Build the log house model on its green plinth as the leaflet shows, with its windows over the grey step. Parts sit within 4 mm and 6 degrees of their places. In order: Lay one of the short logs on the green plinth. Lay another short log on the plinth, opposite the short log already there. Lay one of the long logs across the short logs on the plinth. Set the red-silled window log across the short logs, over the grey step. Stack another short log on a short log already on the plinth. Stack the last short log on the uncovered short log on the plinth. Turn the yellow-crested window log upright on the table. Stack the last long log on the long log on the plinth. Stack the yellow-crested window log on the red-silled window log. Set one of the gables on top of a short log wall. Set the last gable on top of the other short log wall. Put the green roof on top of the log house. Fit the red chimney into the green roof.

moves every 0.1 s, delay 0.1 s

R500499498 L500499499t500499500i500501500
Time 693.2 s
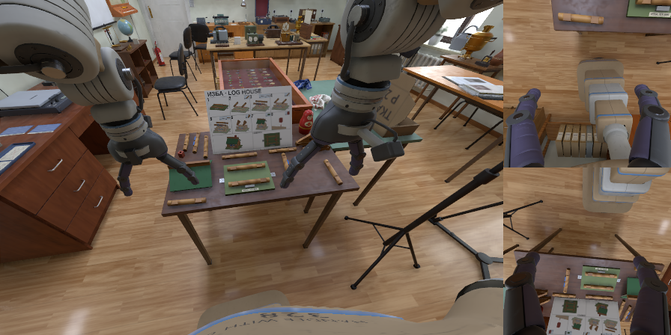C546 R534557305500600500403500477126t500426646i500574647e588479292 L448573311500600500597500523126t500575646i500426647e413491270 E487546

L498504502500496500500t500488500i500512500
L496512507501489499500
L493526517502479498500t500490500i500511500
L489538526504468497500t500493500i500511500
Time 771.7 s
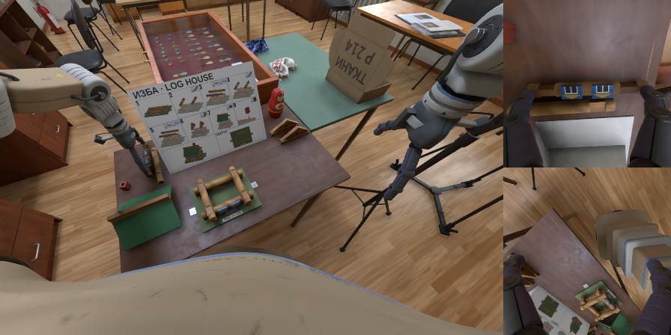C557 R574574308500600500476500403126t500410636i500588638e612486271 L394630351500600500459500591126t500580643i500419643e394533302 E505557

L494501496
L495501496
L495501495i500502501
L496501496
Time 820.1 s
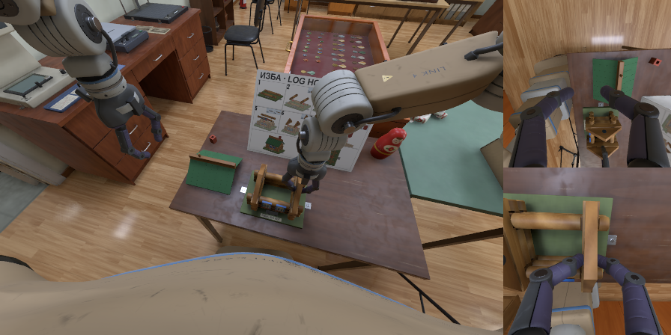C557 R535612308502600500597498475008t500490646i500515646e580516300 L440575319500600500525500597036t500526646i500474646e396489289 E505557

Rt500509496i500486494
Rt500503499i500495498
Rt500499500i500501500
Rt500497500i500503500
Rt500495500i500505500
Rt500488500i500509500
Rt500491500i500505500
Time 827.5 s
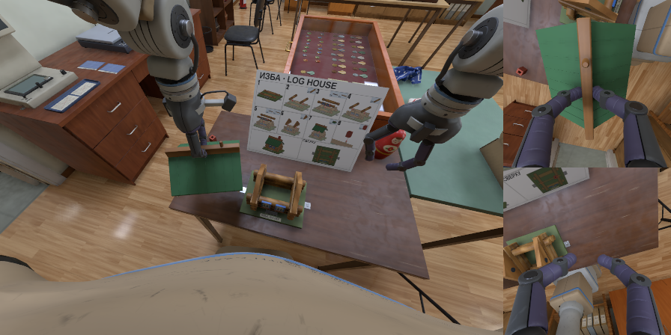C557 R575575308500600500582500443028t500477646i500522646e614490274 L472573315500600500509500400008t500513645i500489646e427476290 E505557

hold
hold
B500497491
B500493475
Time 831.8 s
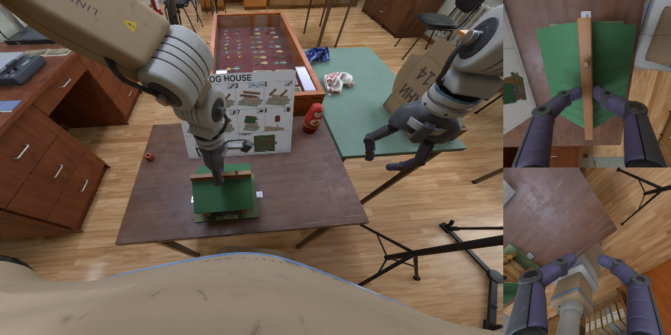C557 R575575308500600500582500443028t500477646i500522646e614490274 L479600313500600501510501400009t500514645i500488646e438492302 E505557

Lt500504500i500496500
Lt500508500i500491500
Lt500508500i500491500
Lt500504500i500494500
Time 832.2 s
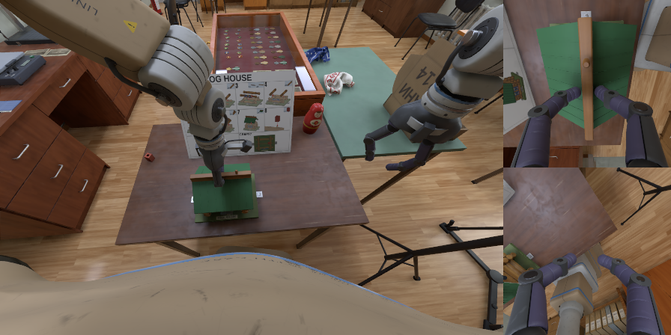C557 R575575308500600500582500443028t500477646i500522646e614490274 L479600313500600501510501400022t500520646i500482646e438492302 E505557

hold
hold
hold
L499490499t500513500i500487500
L497481500500498500500t500514500i500486500
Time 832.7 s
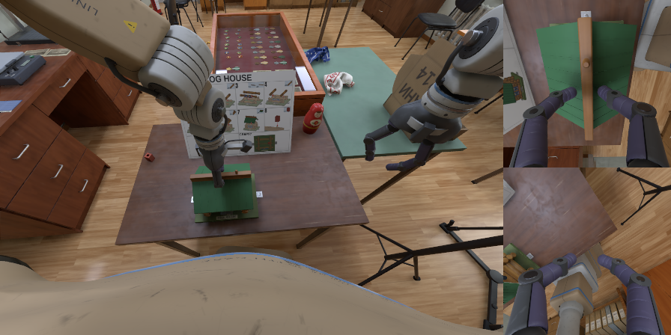C557 R575575308500600500582500443028t500477646i500522646e614490273 L479599312500600500510500400029t500523646i500478646e438492302 E505557

L489474504499485500500t500511500
L480472510498471500500e476487492
L468481517498462499500i500498500
L459493522498457500500e460510504
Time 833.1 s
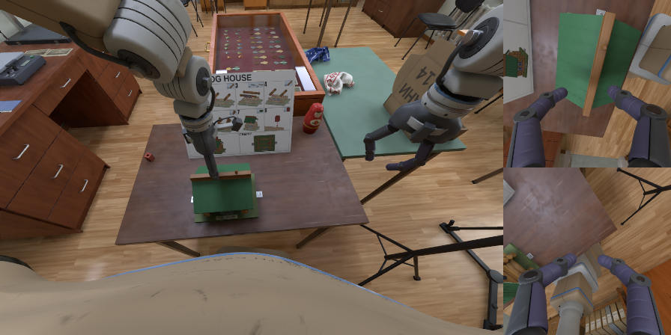C557 R575575308500600500582500443028t500477646i500522646e614490274 L473589316500600499538499408055t500537646i500465646e431486299 E505557

L451503525498454500500e455524510
L448510526498454501500e457528508
L446515526499455501500e460531505
L445519527500454502500e464533503
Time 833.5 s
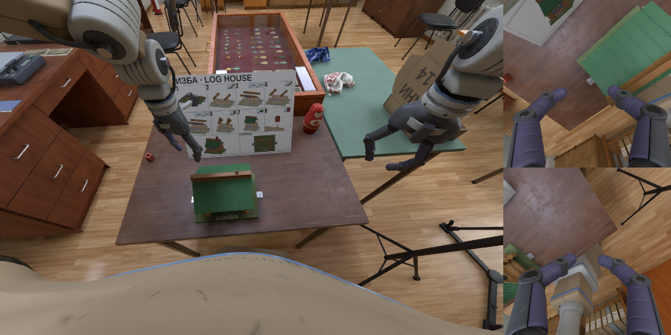C557 R575575308500600500582500443028t500477646i500522646e614490273 L452591327502600496588496453056t500537646i500464646e412494301 E505557

L444521527500454502500e469533501
L444522526500455502500
L444522526501454502500
L445523525501454502500
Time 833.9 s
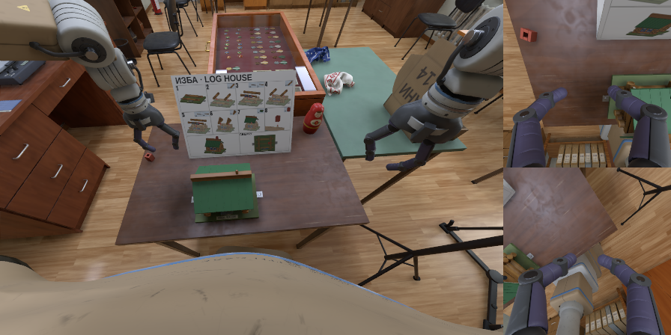C557 R575575308500600500582500443028t500477646i500522646e614490273 L428601339503600497598498521056t500537646i500464646e398507300 E505557

L447524524501454503500
L452525522502455503500
R500499499 L459528519502456503500
L467530515502459502500
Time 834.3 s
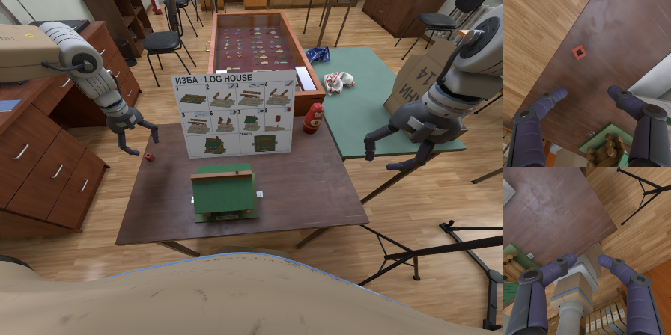C557 R575575308500600500582500443028t500477646i500522646e614490273 L405612348502600499561500579056t500537646i500464646e393518300 E505557

L480527509502472502500
L490523504501485502500
L498512502501494501500
L501503500
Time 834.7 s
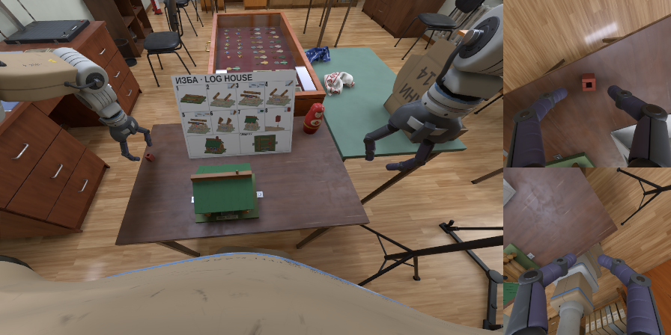C557 R575575308500600500582500443028t500477646i500522646e614490273 L397624352500600499529501596056t500537646i500464646e395528303 E505557

hold
hold
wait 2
L502498499
L504498499
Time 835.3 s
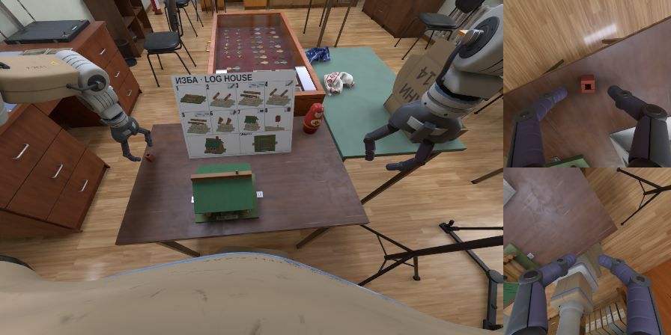C557 R575575308500600500582500443028t500477646i500522646e614490273 L397624352500600500528500596056t500537646i500464646e395529303 E505557

hold
hold
L500499499t500499500i500501500
L500505499t500495500i500505500
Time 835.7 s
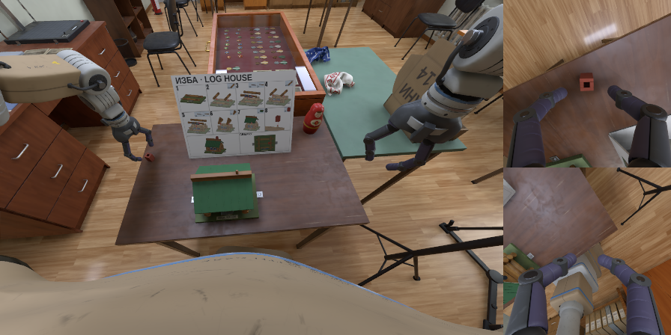C557 R575575308500600500582500443028t500477646i500522646e614490273 L398624353500600500528500596056t500537646i500464646e395529303 E505557

L501511498
L501514498t500495500i500505500
L500514498t500495500i500505500
L500511498i500505500
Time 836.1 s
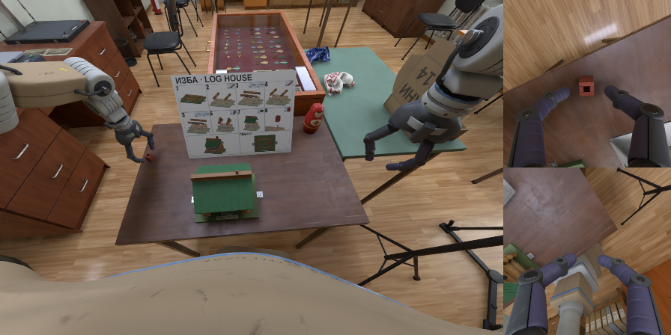C557 R575575308500600500582500443028t500477646i500522646e614490273 L398628353500600500528500596047t500532646i500469646e397532304 E505557

L500507498t500495500i500505500
L501503498t500496500i500505500
Lt500496500i500505500
Lt500496500i500505500
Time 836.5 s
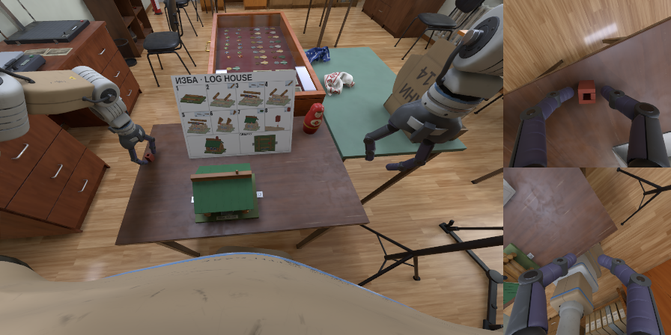C557 R575575308500600500582500443028t500477646i500522646e614490273 L398633352500600500528500596035t500526646i500475646e398535304 E505557

Lt500496500i500505500
Lt500496500i500505500
Lt500496500i500505500
Lt500496500i500505500
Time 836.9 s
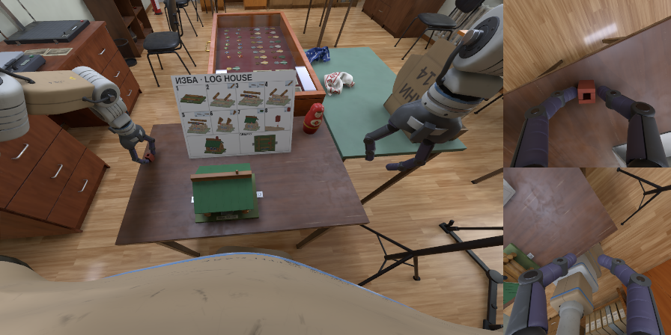C557 R575575308500600500582500443028t500477646i500522646e614490273 L398633353500600500528500596024t500521646i500480646e398535304 E505557

Lt500496500i500505500
Lt500498500i500504499
Lt500494497i500511495
L500499498t500489495i500518492
Lt500487495i500518492
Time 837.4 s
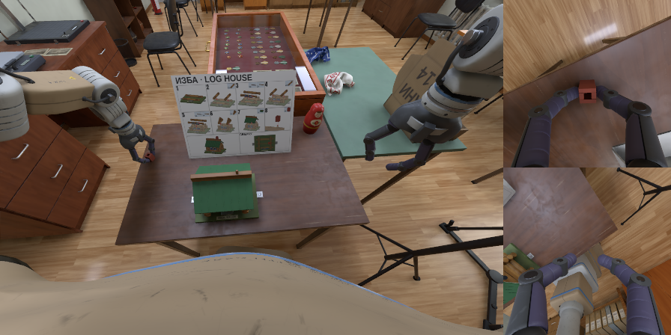C557 R575575308500600500582500443028t500477646i500522646e614490273 L398633353500600500528500596018t500518646i500484647e398535304 E505557

L500498498
hold
Li500518493
hold
L500494498
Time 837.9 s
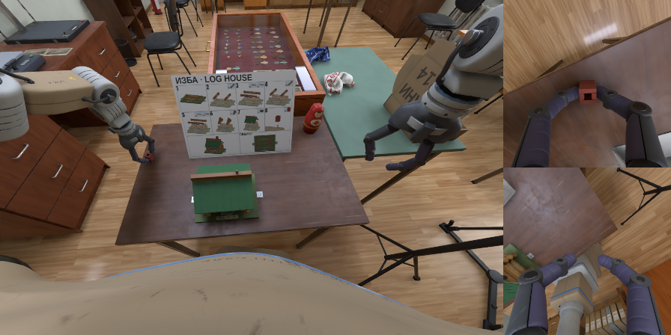C557 R575575308500600500582500443028t500477646i500522646e614490273 L398633352500600500528500596017t500518645i500484646e398535304 E505557

L501486498500501500500
L507475496500509500500
L518464492499523499500
L531460487499535498500
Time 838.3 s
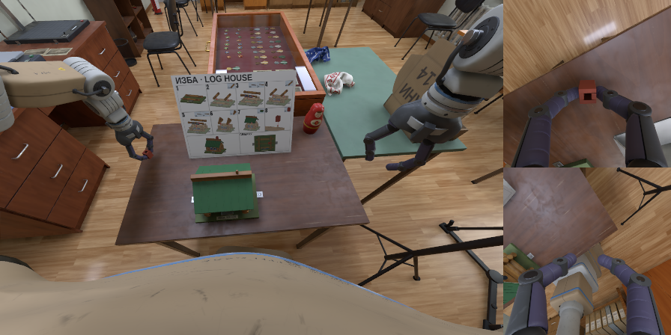C557 R575575308500600500582500443028t500477646i500522646e614490273 L400625352500600500538500593017t500517645i500484646e396531303 E505557

L543462482499541498500
L550466479498543499500
L554468477498544499500
L556470476498542498500
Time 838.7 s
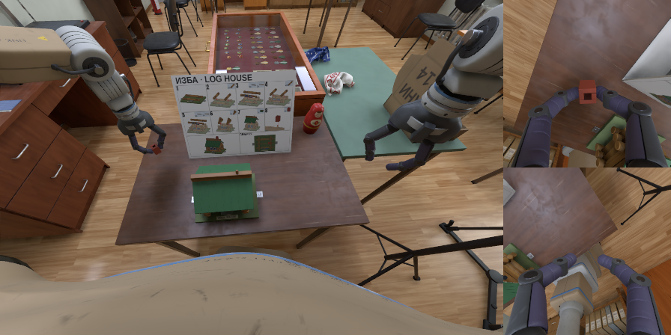C557 R575575308500600500582500443028t500477646i500522646e614490273 L419610345501600498584500554017t500517645i500484646e395518302 E505557

L557471476499541498500
L556472475499541499500
L555472475499541499500
L557472474499542499500
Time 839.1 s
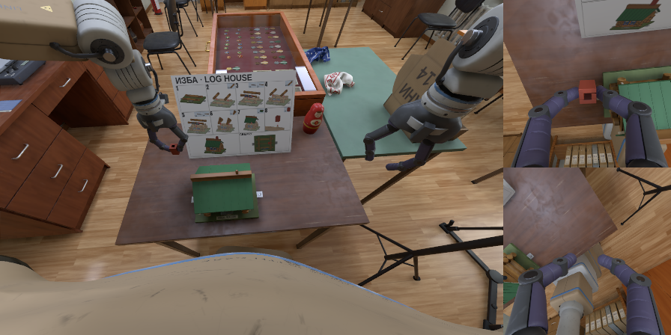C557 R575575308500600500582500443028t500477646i500522646e614490273 L442598335501600497600499495017t500517645i500484646e403508303 E505557

L555473474500541499500
L556474473500542498500
L555475472500542498500
L554477472501543499500
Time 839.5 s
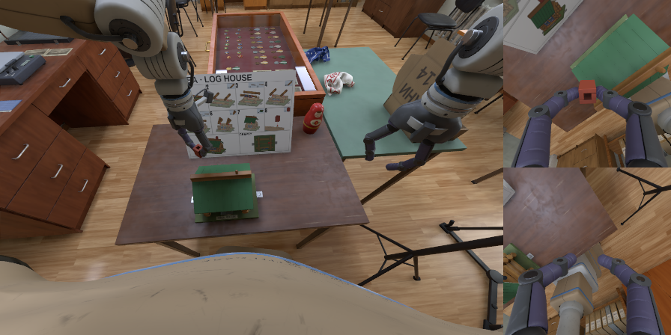C557 R575575308500600500582500443028t500477646i500522646e614490273 L466587325500600497578498437017t500517645i500484646e418499304 E505557

L552482473502545499500e545481492
L543492478502542499500
L531504484501535499500
L517511490500524499500
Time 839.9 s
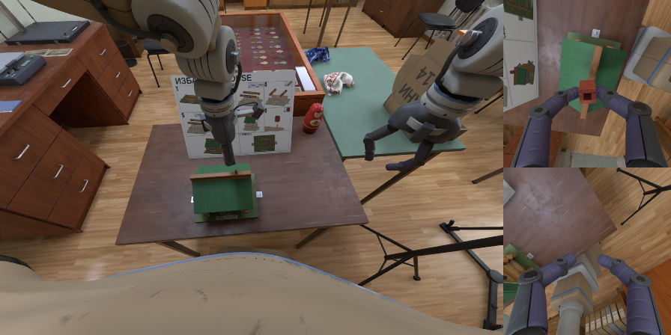C557 R575575308500600500582500443028t500477646i500522646e613490274 L487582315499600500526500403017t500517645i500484646e436491302 E505557

L506512495500512499500
L501508498
hold
hold
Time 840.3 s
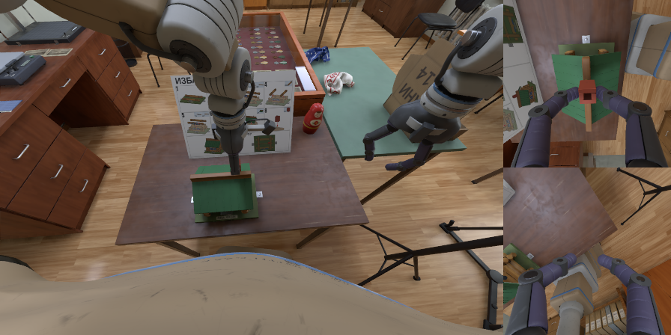C557 R575575308500600500582500443028t500477646i500522646e614490274 L490586313500600500509500400017t500517645i500484646e441493302 E505557

hold
hold
L498499499
L497500500
L496500500
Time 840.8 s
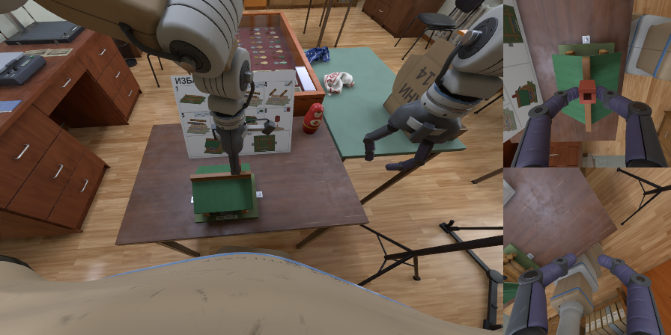C557 R575575308500600500582500443028t500477646i500522646e614490274 L490586313500600500510500400017t500517645i500484646e441493303 E505557

hold
hold
hold
L499503498500501500500
L499507498
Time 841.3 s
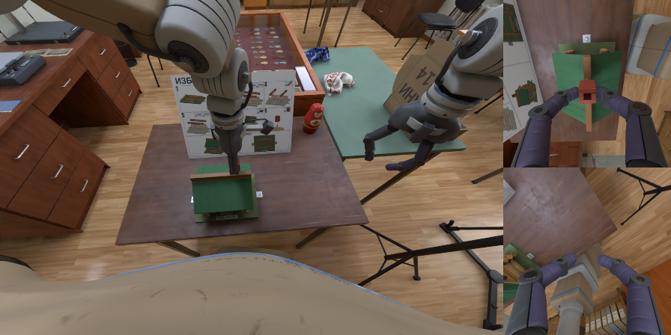C557 R575575308500600500582500443028t500477646i500522646e614490274 L490587314500600500510500400017t500517645i500484646e440493303 E505557

L499509499
L499508499
L499507499
L499506499
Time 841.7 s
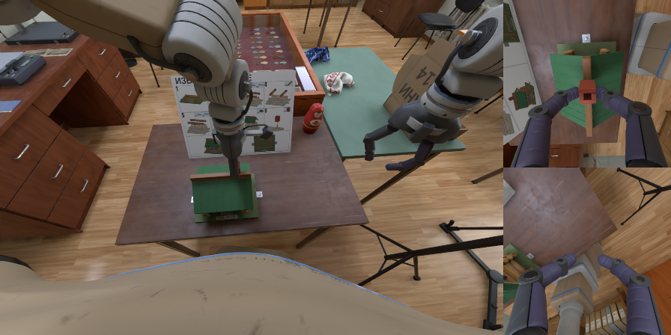C557 R575575308500600500582500443028t500477646i500522646e614490274 L490590313500600500509500400017t500517645i500484646e441496304 E505557

L499505499501500500500
L499503499
hold
hold
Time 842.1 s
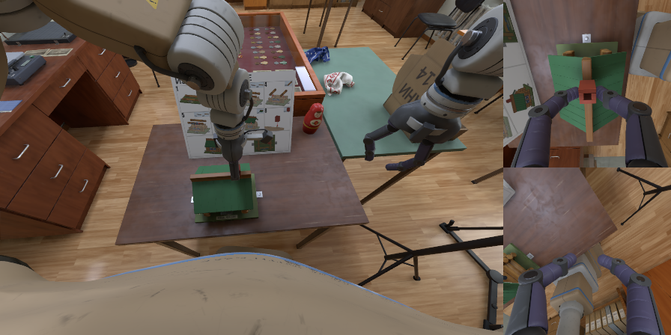C557 R575575308500600500582500443028t500477646i500522646e614490274 L490593314500600500509500400017t500517645i500484646e442497304 E505557

Lt500491497i500514495
Lt500497499i500505499
Lt500501500i500499500
Lt500503500i500497500
Lt500505500i500495500
Lt500509500i500491500
Lt500506500
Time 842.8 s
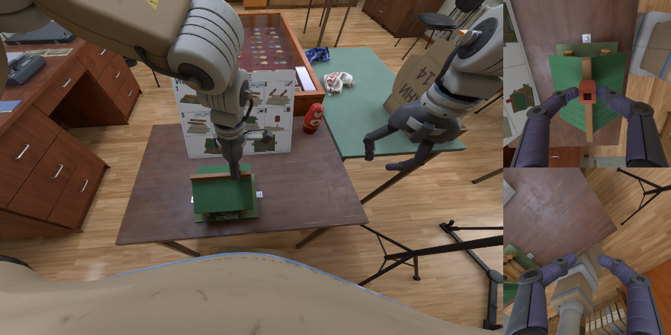C557 R575575308500600500582500443028t500477646i500522646e614490274 L490593314500600500509500400023t500521646i500481646e442497305 E505557

Li500495500
hold
hold
L499493499t500506500i500494500
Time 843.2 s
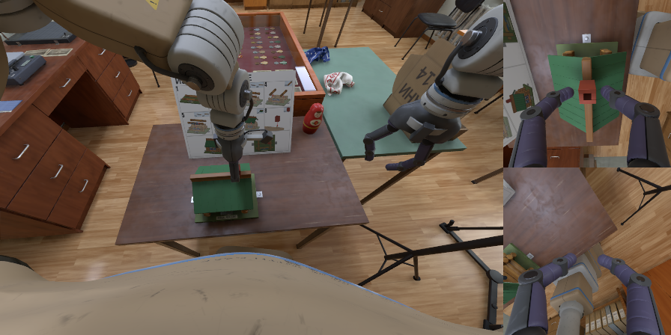C557 R575575308500600500582500443028t500477646i500522646e614490274 L490593313500600500509500400037t500527646i500474647e442497305 E505557

L498486499t500518500i500482500
L495475499t500520500i500479500
L491464499
L484459500
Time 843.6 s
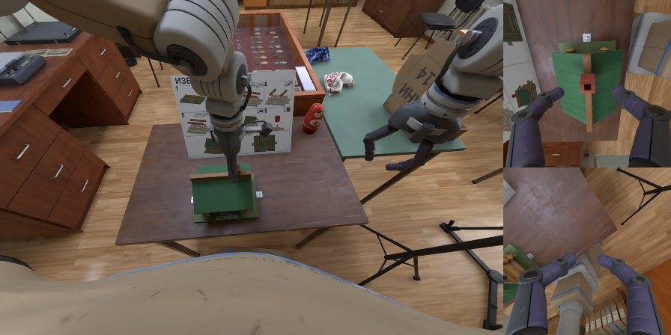C557 R575575308500600500582500443028t500477646i500522646e614490274 L489585313500600501509501400072t500545646i500457647e440494303 E505557

L477460501t500502500
L474463501
L475467501
L480475501
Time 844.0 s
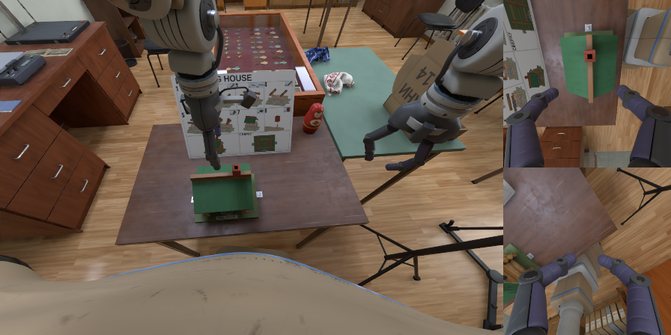C557 R575575308500600500583500443028t500477646i500522646e614490274 L480569314500600501509501400080t500548646i500452647e430484297 E505557

L487483500
L493492499
hold
hold
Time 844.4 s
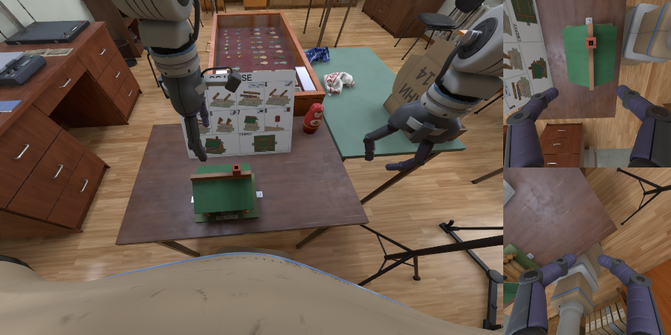C557 R575575309500600500582500443028t500477646i500522646e614490274 L475563315500600501509501400080t500548646i500452647e424480293 E505557

L500499499
hold
hold
hold
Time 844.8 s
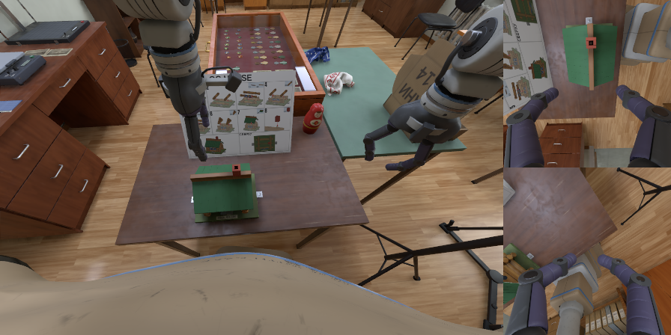C557 R575575309500600500582500443028t500477646i500522646e614490274 L475563315500600500509500400080t500548646i500452647e425480293 E505557

hold
hold
hold
hold
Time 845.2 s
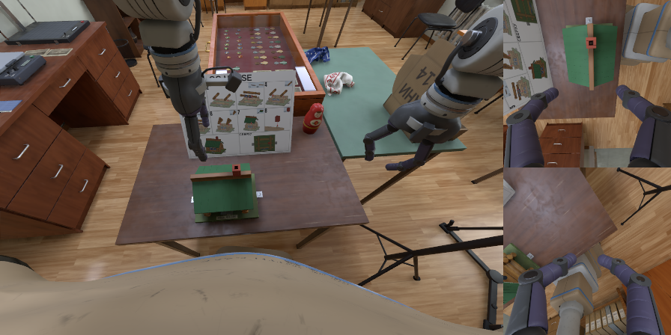C557 R575575309500600500582500443028t500477646i500522646e614490274 L475563315500600500509500400080t500548646i500452647e425480293 E505557

hold
hold
hold
hold
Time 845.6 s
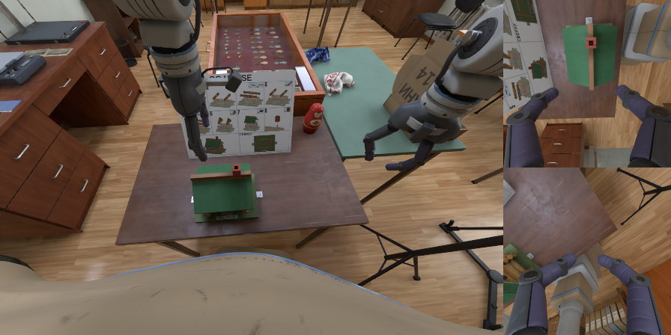C557 R575575309500600500582500443028t500477646i500522646e614490274 L475563315500600500509500400080t500548646i500452647e425480293 E505557

done
